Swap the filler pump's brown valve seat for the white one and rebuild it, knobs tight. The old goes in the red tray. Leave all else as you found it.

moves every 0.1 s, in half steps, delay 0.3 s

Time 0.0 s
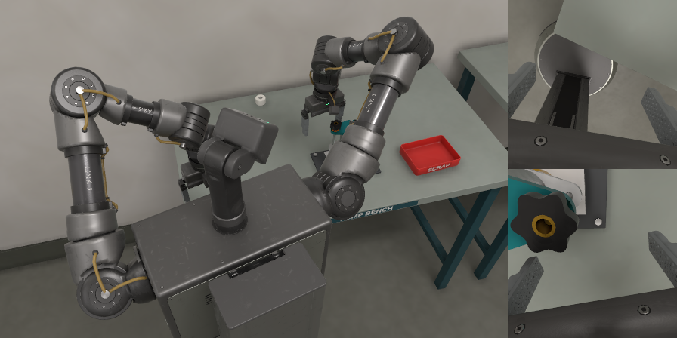C548 R542756523500600500410500457110e579654483 L458743446500600500590500543110e405643430

hold
B500500502
B500500508
B500500517
B500500526
R496498500 B500500534
L496500498 B500500541
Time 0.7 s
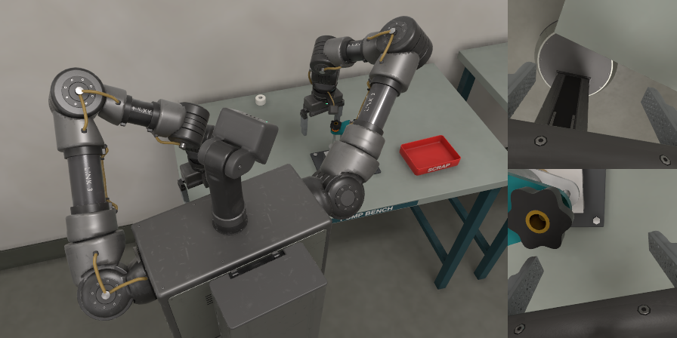C548 R539756524500600500411500455110e576654485 L457743445500600500589500545110e403643429

R497500501 B500500549
B500500555
B500500562
R496498498 B500500567
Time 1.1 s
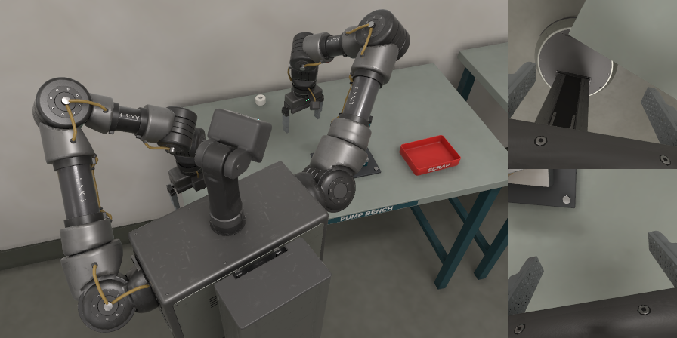C548 R524756529500600500415500447110e567654492 L450743442500600500584500554110e399643422

B500500574
L498500499 B500500578
B500500582
R498500499 B500500584
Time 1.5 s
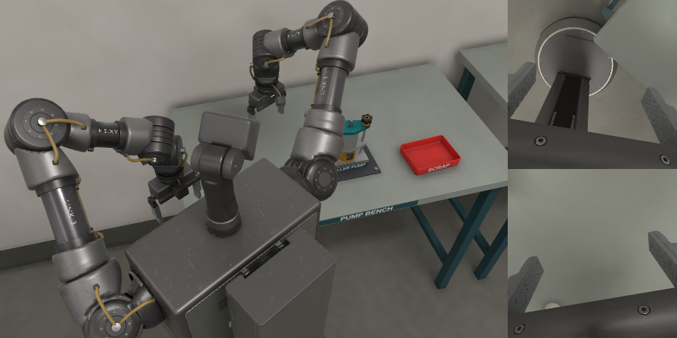C548 R490756534500600500428500430110e538654508 L436743434500600500572500570110e390643402

B500500587
B500500587
B500500587
B500500587
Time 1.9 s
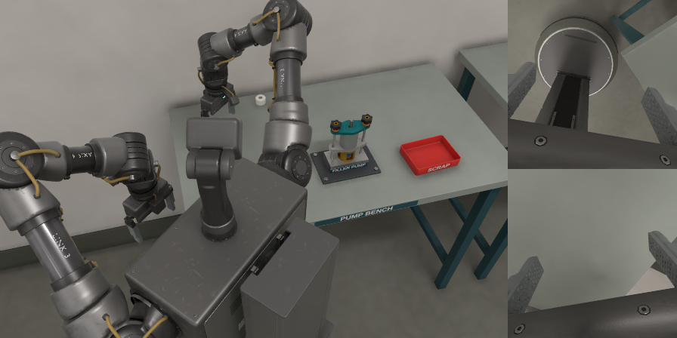C548 R456756531500600500445500417110e512654515 L424743422500600500555500583110e386643384

R500498500 B500500588
B500500584
B500500581
B500500578
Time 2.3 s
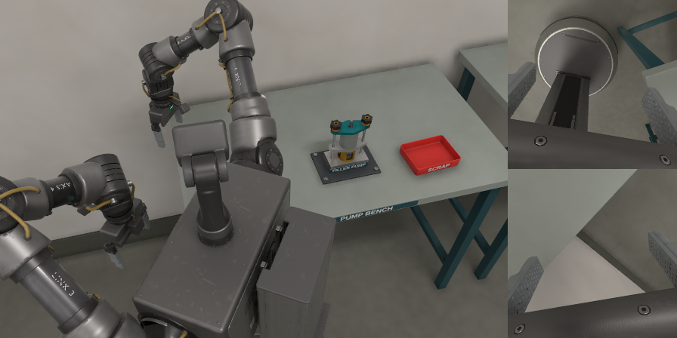C548 R412756517500600500470500405110e467654517 L412743403500600500530500595110e386643353

B500500574
B500500568
R502500501 B500500561
R504500502 B500500555
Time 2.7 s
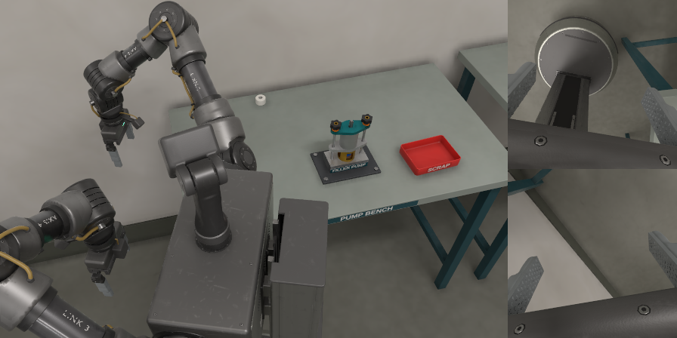C548 R384756499500600500489500401110e442654511 L407743388500600500510500599110e391643337

B500500548
B500500540
B500500533
R502500501 B500500524
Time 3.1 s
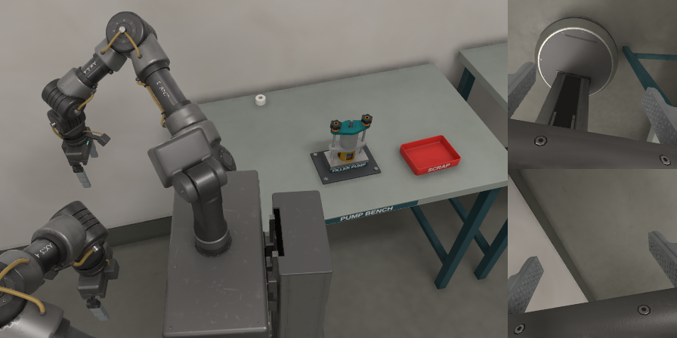C548 R364756480500600500507500400110e417654501 L405743374500600500493500600110e399643320

B500500516
R503500504 L501500503
hold
hold
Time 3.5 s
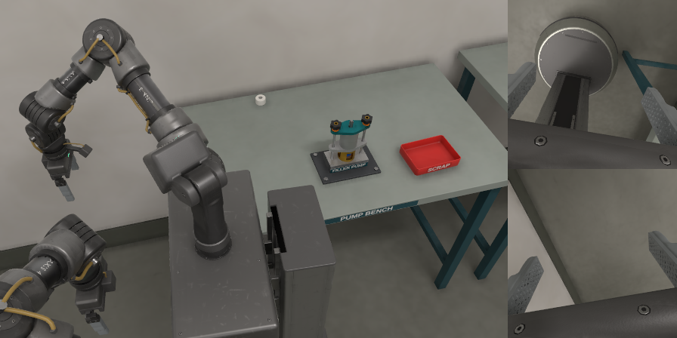C548 R355756469500600500516500401110e403654493 L405743367500600500484500599110e405643311

hold
hold
hold
hold
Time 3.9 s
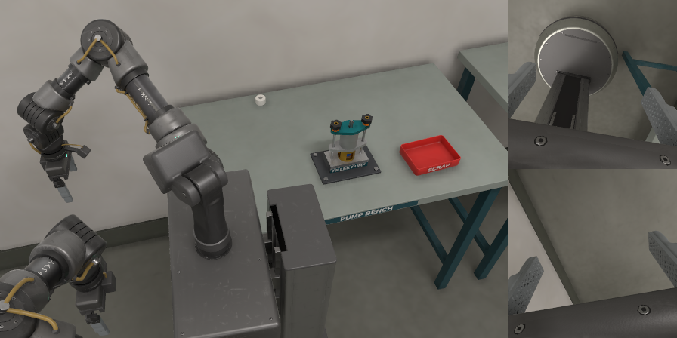C548 R355756469500600500516500401110e403654493 L405743367500600500484500599110e405643311

R501498503
R503498506500502500500
R504494509499504502500
R506492515499506502500
R509490521498506504500
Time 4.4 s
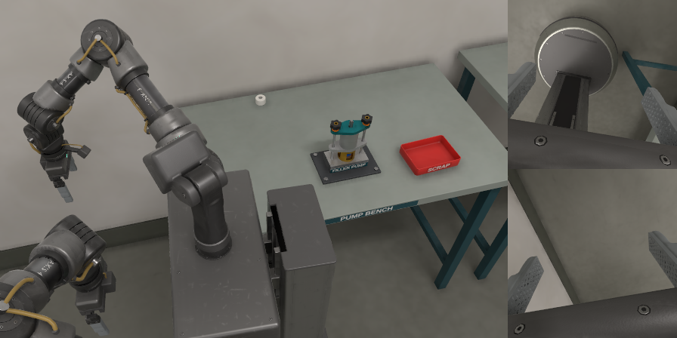C548 R355756469500600500516500401110e404654494 L405743367500600500484500599110e405643311

R512490525496508503500e528498520
R515490526496508503500e532496520
R516488529496510503500e535498524
R520490531494512503500e541504529
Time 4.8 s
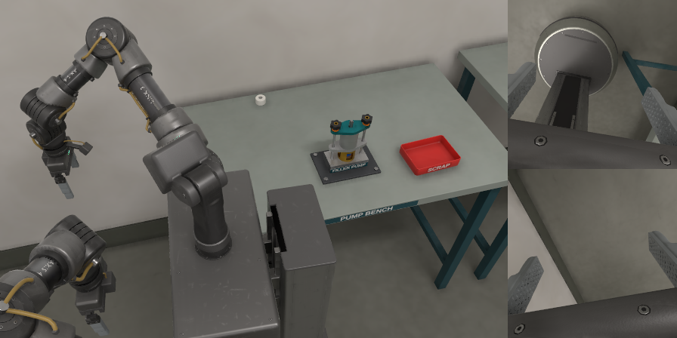C548 R356754473498600499512499401110e408655497 L405743367500600500484500599110e405643311

R521490532494512503500
R526494532492512502500
R528494529491512504500
R530500525489514503500e552520538
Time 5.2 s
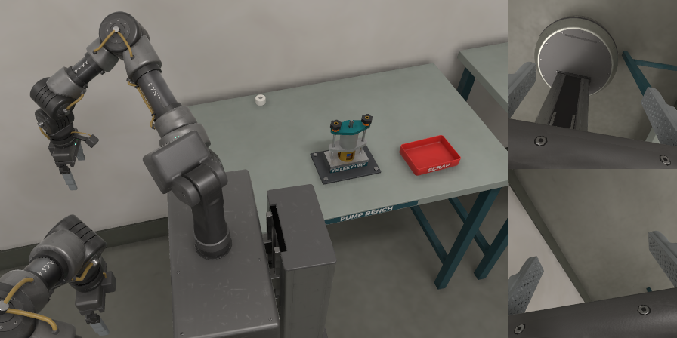C548 R359752479496600495505495400110e416655503 L405743367500600500484500599110e405643311

R530504521487514502500e552522535
R530508516485512503500e552530535
R531512510483510502500
R529516502481510501500
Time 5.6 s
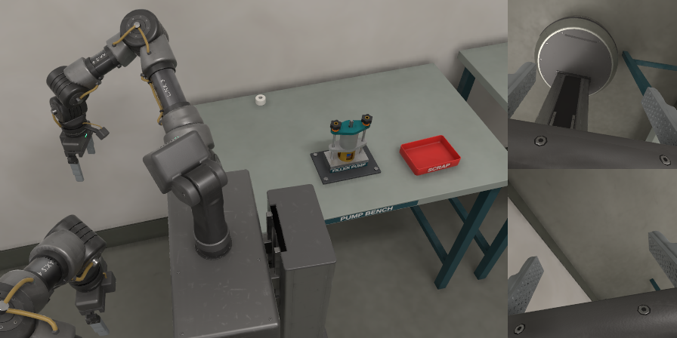C548 R365751484493599489496488401110e427659511 L405743367500600500484500599110e405643311

R527520492478508502500
R524522481478506502500e539560533
R521526470477504501500e531568531
R515526460477500501500e521574528
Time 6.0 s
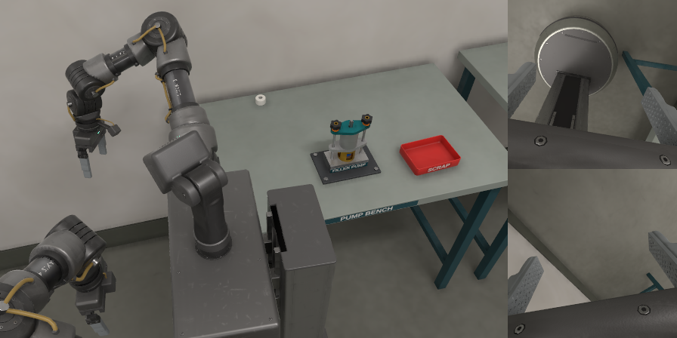C548 R370754486490597479490478403110e434666516 L405743367500600500484500599110e405643311

R511526451475498500500e513576523
R507524440475494500500e502574517
R503522431476490503500e495578513
R499516422476488503500e485576508
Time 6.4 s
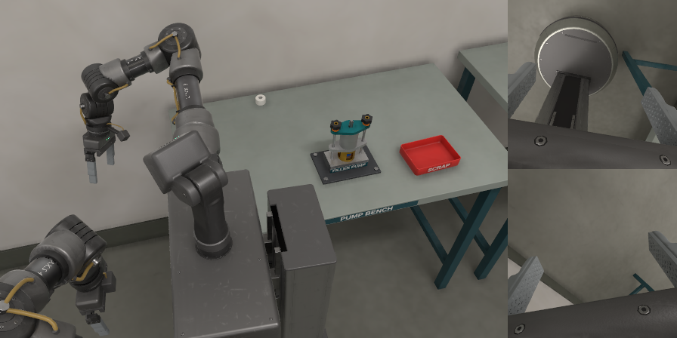C548 R374758481488592464487462408110e441679523 L405743367500600500484500599110e405643311

R497510414477484501500e470574504
R495506409478480502500e459566496
R492500405480478503500e452562492
R493494403482476504500e444550486 Le498500499
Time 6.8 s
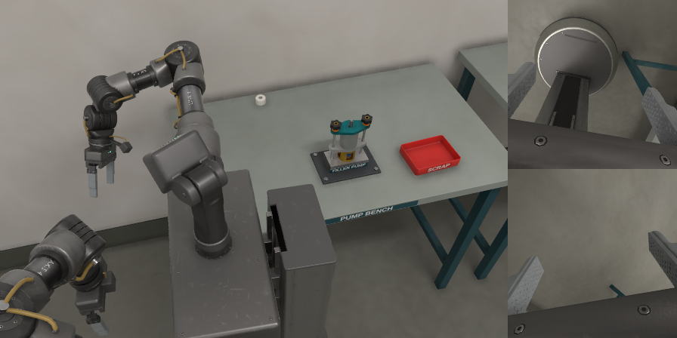C548 R375763465491583446494445417110e439698525 L405743367500600500484500599110e405643311

R494486406486474504500e434536483
R496480407490470506500e429526475
R501476410494468506500e428516470
R503474415496468507500e424504468
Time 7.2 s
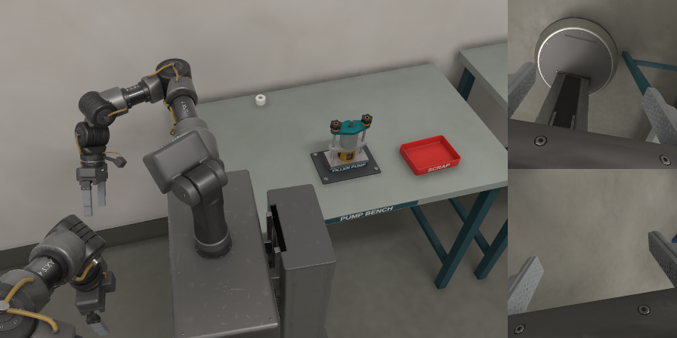C548 R374763446499575434508435425110e427708523 L405743367500600500484500599110e405643311

R504470420500468509500e424494464
R507470429502468508500e425478462
R507470438506470510500e431470460
R509470446510470510500e433458457
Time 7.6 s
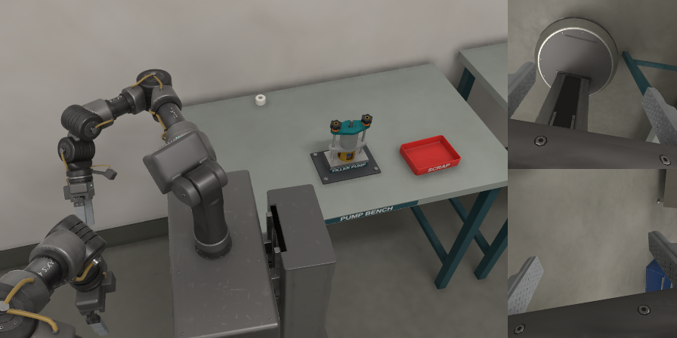C548 R374759431509573432524433430110e416710518 L405743367500600500484500599110e405643311

R510470453512470511500e438448455
R510472465515472510500e446440457
R508472473518474512500e452432458
R508474481520478513500e462428457
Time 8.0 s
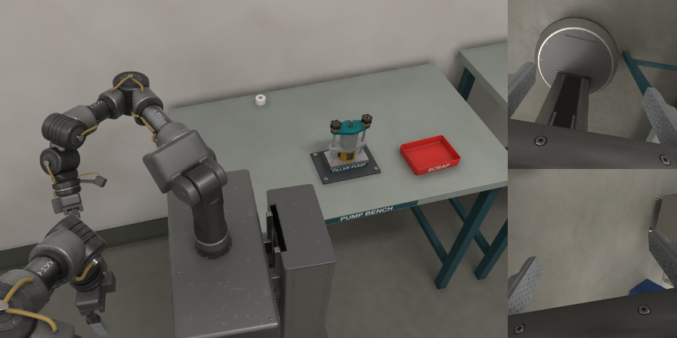C548 R376752416519578440546439436110e398702507 L405743367500600500484500599110e405643311

R504474488520480513500e471424457
R502476496520482513500e481422460
R501476503523484512500e485422460
R501476507525486513500e490424460
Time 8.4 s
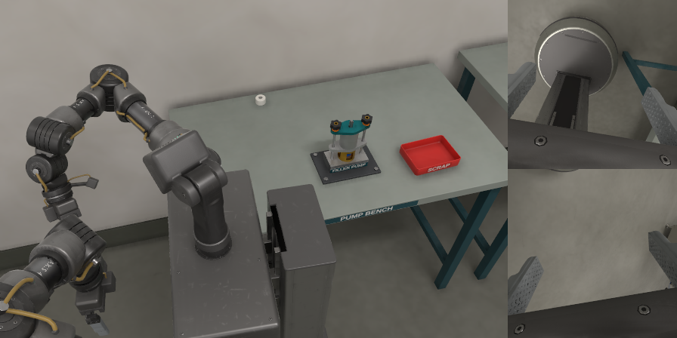C548 R377748412522585452560450438110e392691500 L405743367500600500484500599110e405643311

R499474511523490512500e498426462
R497474514522492514500e505428466
R495476518520494513500e510432469
R496476520521494511500e512436470
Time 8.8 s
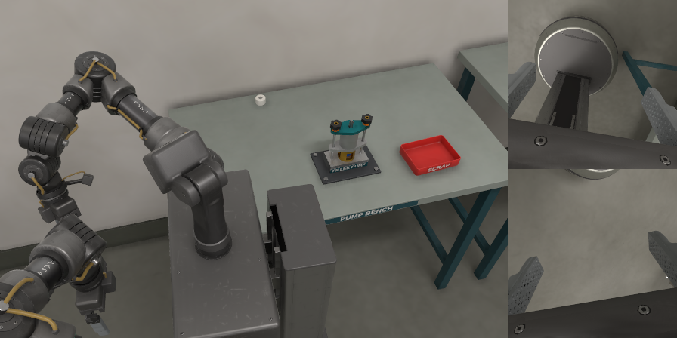C548 R377742412517594470572467439110e389672491 L405743367500600500484500599110e405643311

R496478520519496510500e515442472
R495478518518498510500e516448475
R495480518516498509500e517454477
R497480519514498508500e517458482
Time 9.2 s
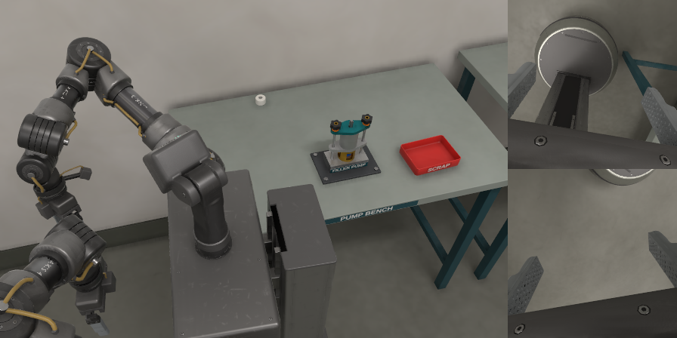C548 R377738415511598482576481438110e390662486 L405743367500600500484500599110e405643311

R498482517512500507500e516464484
R498484512510500507500e514472487
R499488511509500505500e511478488
R498490508505500503500e509482491
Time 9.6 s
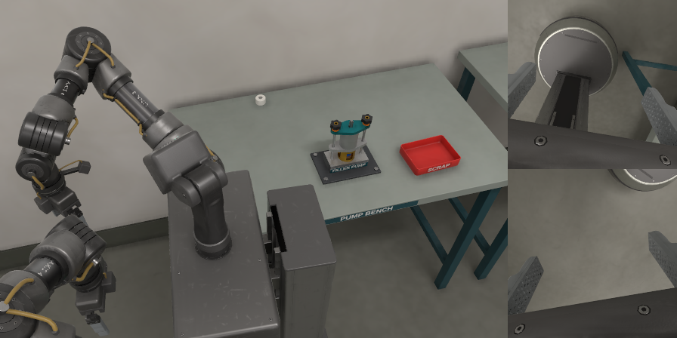C548 R375733420504600495578494438110e395651481 L405743367500600500484500599110e405643311

R499494506504500502500
hold
hold
hold
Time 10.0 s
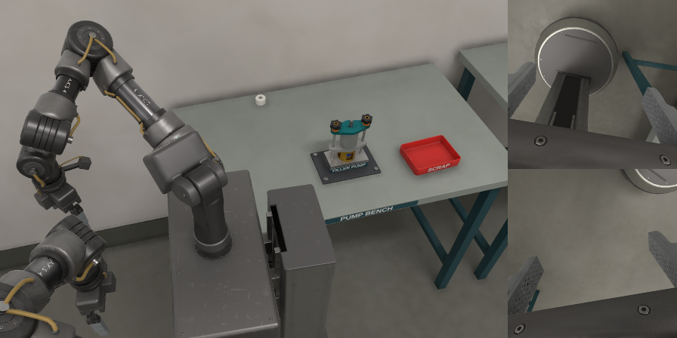C548 R375731421501600499578499438110e396648479 L405743367500600500484500599110e405643311

R491502491500502500460 L492498489500498500460
R479502480500506500460 L482496474500494500460
R457504461500510500460 L463492450500488500460
R439504444500514500500 L446490428500484500460
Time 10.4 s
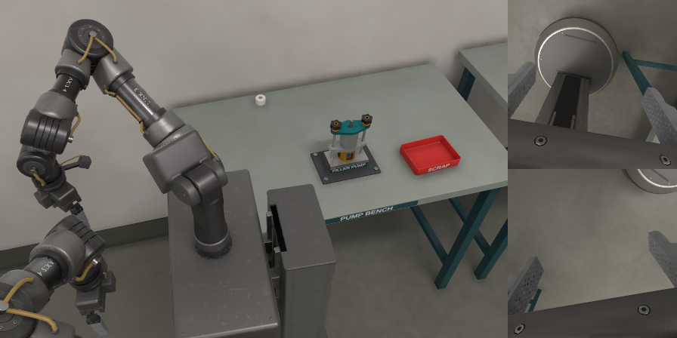C548 R375731422500600500578500438110e397647479 L405743367500600500484500599110e405643311

R422508430500516500460 L431486408500480500460
R411508420500520500468e451502405 L425484398500476500471
R406508417500520500500e454506396 L422484396500474500500
R408508418499520502500e458512393 L424484397500476500500
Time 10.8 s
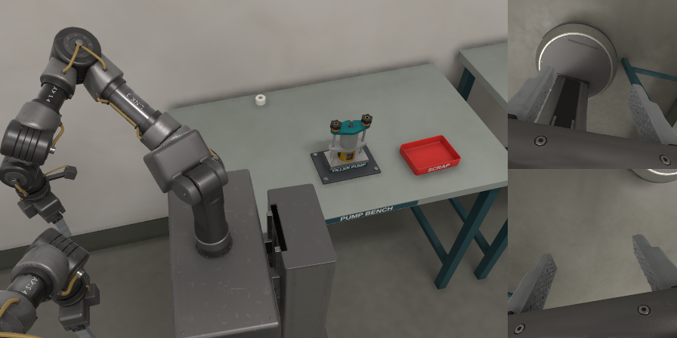C548 R364732412500600500572500431066e389648467 L395741354500600500474500596063e405643298

R407508420499520502500e461518392 L424484397500476500500
R409508421501522503500 L424482397499476502500
R415508427501520503500 L429486405499476502500
R428506436499516502500 L438488417499480502500
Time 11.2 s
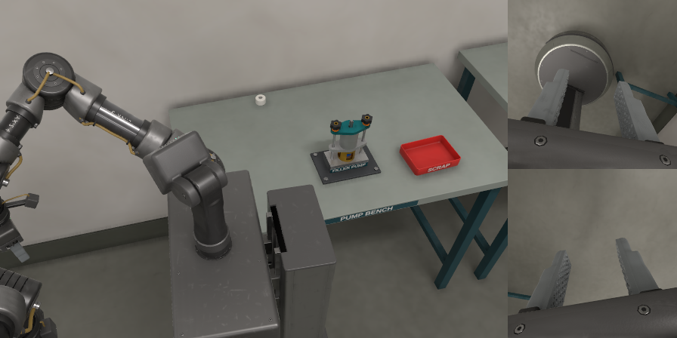C548 R347733397501600500563499423048e382649451 L382738336501600501459500591048e407644284

R447504455499512502500 L455490439500486500500
R467502473 L473492465498492499500
R485500490 L487496486497496501500
R496498498499502502500
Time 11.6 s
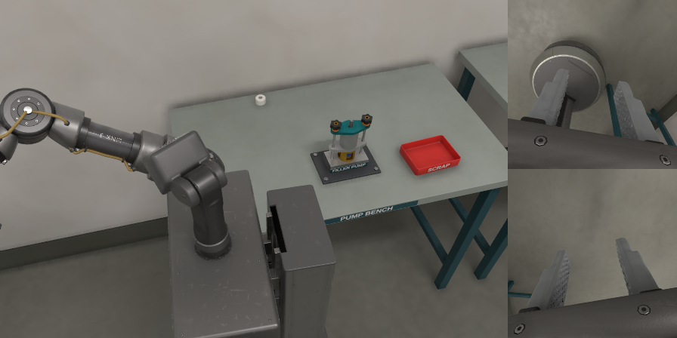C548 R331735383501600500553500415048e376654429 L368736317500600501446499584048e409646273

hold
hold
hold
B498500500
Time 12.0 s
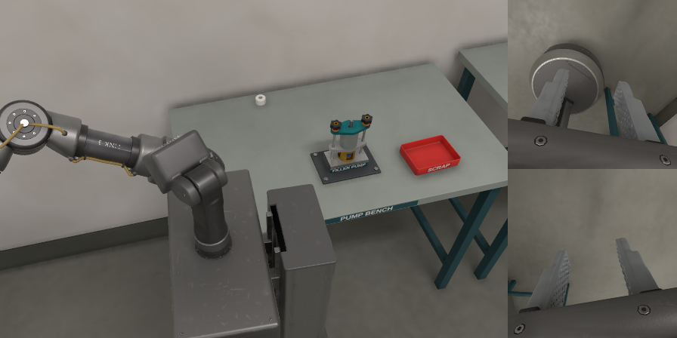C548 R329735380500600500551500414048e375656423 L366735314500600500444500583048e409646272

R499500502 B490500501
B479500501
B467500501
B457500502
B448500502
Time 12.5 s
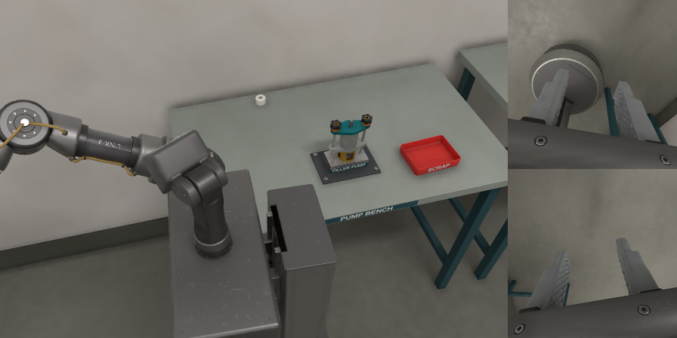C548 R330736380500600500551500414048e379656423 L367736314501600500443500582048e413646272

B442500503
B435500503
B431500503
B429500503
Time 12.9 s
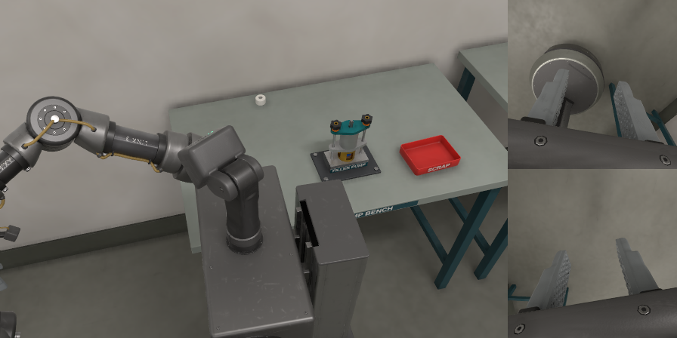C548 R349735383500600500551500414048e399656426 L387735316500600500443500582048e434646275

B430500503
B430500503
B435500503
B441500503
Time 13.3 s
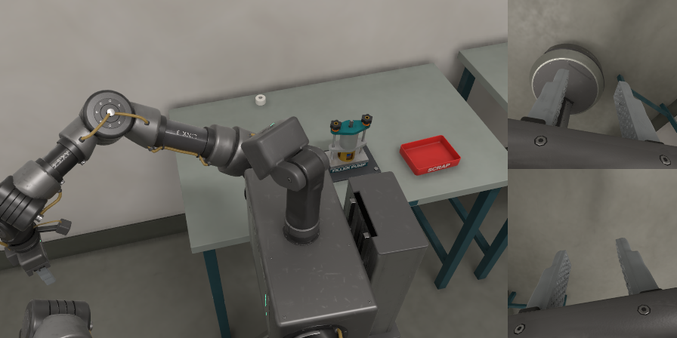C548 R373735386500600500552500415048e419656429 L411735320500600500443500582048e455646278

L498500499 B449500503
B457500502
B467500501
B478500501
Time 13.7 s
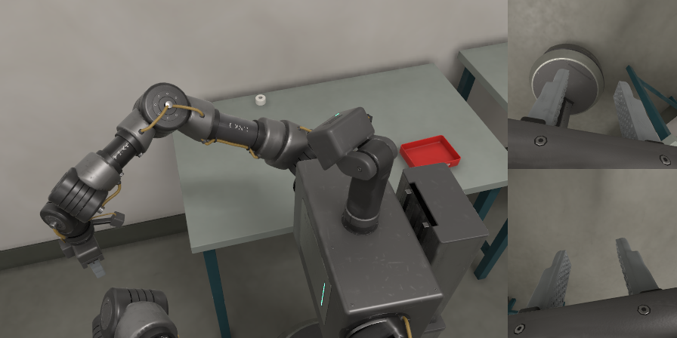C548 R400735390500600500553500415048e446656433 L439735324500600500442500581048e483646283

B489500500
B497500498
B501500492
B501500486
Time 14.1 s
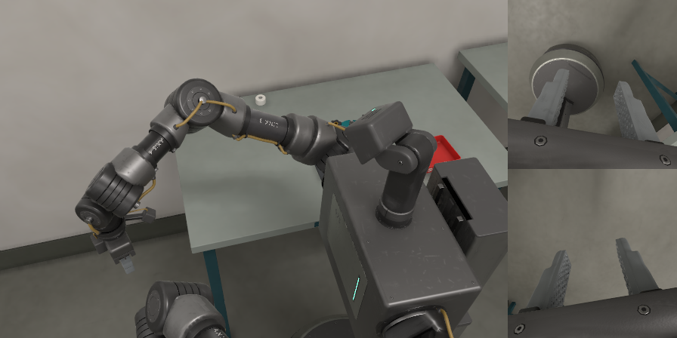C548 R415735392499600500553500415048e461656435 L455735326500600500441500581048e499646285

B500500479
L503498504 B500500473
L503498504 B500500467
B500500462
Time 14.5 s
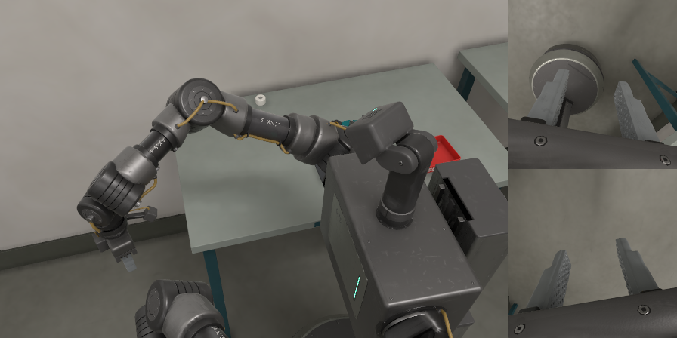C548 R415735395500600500551500414048e462656439 L452735328500600500443500582048e495646287

R499502502 B500500457
R501500503 L499500502 B500500452
B500500445
B500500441
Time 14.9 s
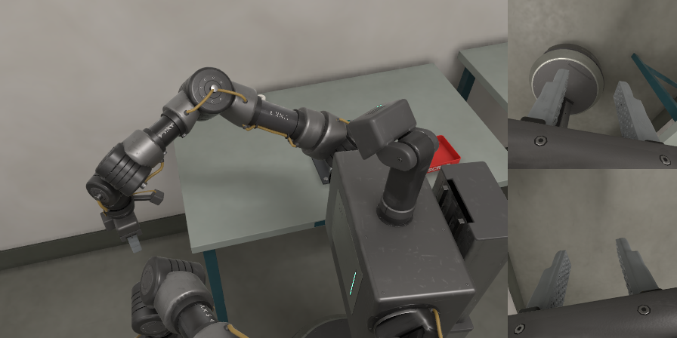C548 R417735410500600500542500409048e468656450 L447735341500600500452500588048e485646296

R501500503 B500500437
B500500433
B500500428
B500500425
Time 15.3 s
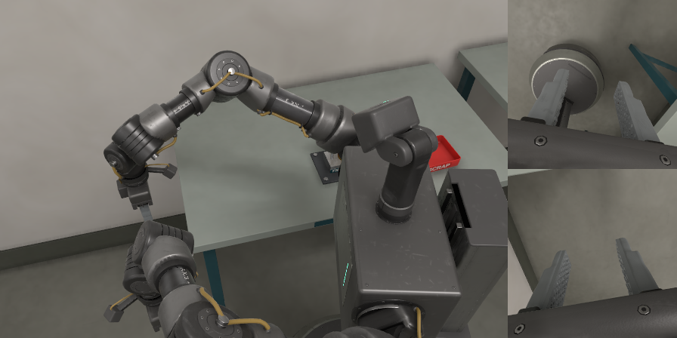C548 R422735431500600500530500404048e477656462 L442735358500600500464500593048e475646307

L501498503 B500500421
R502498501 B500500418
B500500417
B500500415
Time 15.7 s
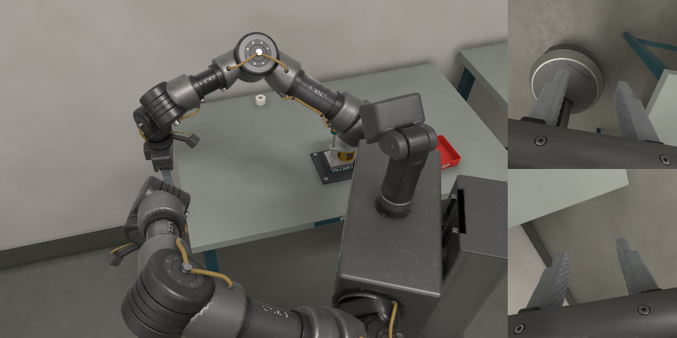C548 R436735465500600500507500400048e500656484 L439735388500600500487500599048e458646335

L501500498 B500500411
R502500501 B500500409
B500500409
B500500409
